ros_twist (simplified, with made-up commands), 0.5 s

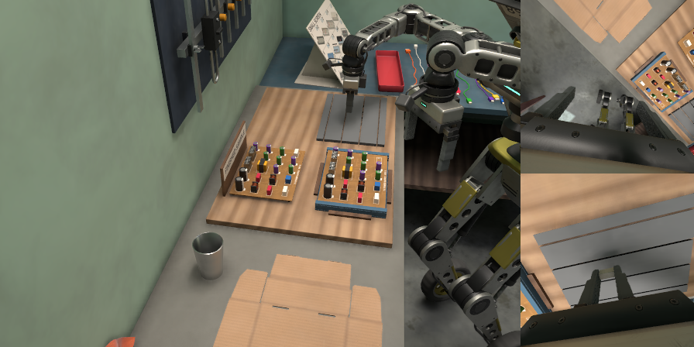R 344 -401 82, 0 -1 -100, -52 -85 1, 25. L 490 191 326, 0 0 -100, 0 -100 0, 110. Base. Camera 1054 882 905, -23 -76 -60, -95 32 -3

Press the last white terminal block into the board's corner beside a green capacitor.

right_twist: {linear: {x: 0.026, y: 0.228, z: 0.000}, angular: {x: 0.00, y: 0.00, z: 0.00}}
right_gripper: {position: 0.000}
left_twist: {linear: {x: 0.000, y: 0.000, z: 0.000}, angular: {x: 0.00, y: 0.00, z: 0.00}}
left_gripper: {position: 0.110}
cmd_vel: {linear: {x: 0.000, y: 0.000}, angular: {z: 0.000}}
